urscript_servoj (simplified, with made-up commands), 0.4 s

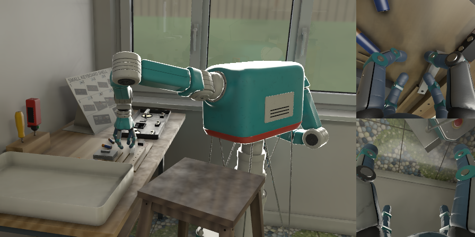R joints -31 6 -16 132 0 -97 0, 152 -253 553, -2 2 -100, 99 13 -2, 126, tips 0 -73 123, 72 0 123, 0 72 123, -72 0 123. L joints 60 107 -81 126 -90 59 -29, 310 464 761, -1 -1 -100, 47 -88 1, 38, tips 0 26 123, 26 0 123, 0 -26 123, -27 0 124. Torso joints 316. Base. Camera -889 1157 1291, 74 -61 -29, -63 -78 3
right: servoj([-0.5445, 0.1064, -0.2796, 2.3004, 0.0057, -1.6950, 0.0072])
right: rq_move(0)
right: set_thumb([0.000, -0.073, 0.123])
right: set_index([0.072, 0.000, 0.123])
right: set_middle([0.000, 0.072, 0.123])
right: set_ring([-0.072, 0.000, 0.123])
left: servoj([1.0510, 1.8759, -1.4080, 2.2062, -1.5624, 1.0367, -0.5033])
left: rq_move(177)
left: set_thumb([0.000, 0.026, 0.123])
left: set_index([0.026, 0.000, 0.123])
left: set_middle([0.000, -0.026, 0.123])
left: set_ring([-0.027, 0.000, 0.124])
set_torso([0.316])
set_base([0.000, 0.000, 0.0000])

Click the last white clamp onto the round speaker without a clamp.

left: servoj([1.0553, 1.8812, -1.3875, 2.2710, -1.5881, 1.0572, -0.6115])
left: set_ring([-0.026, 0.000, 0.124])
set_base([0.000, 0.000, -0.0001])
